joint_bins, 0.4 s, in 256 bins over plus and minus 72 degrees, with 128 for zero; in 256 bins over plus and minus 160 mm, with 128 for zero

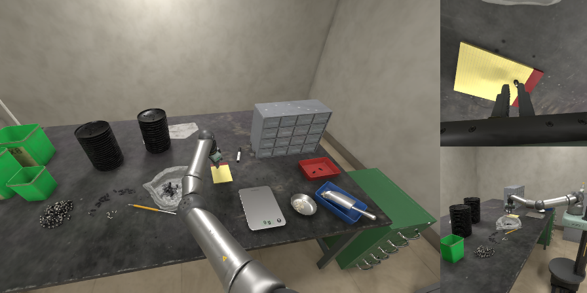R joints -33 105 -111 57 -75 -88 -139, 746 35 51, 12 -21 -97, 88 48 0, 12. Torso joints 527. Base. Camera 17 136 789, 76 -13 -64, -17 -99 0

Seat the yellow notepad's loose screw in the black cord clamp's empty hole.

119 125 127 149 124 120 116 28 128 128 128 128
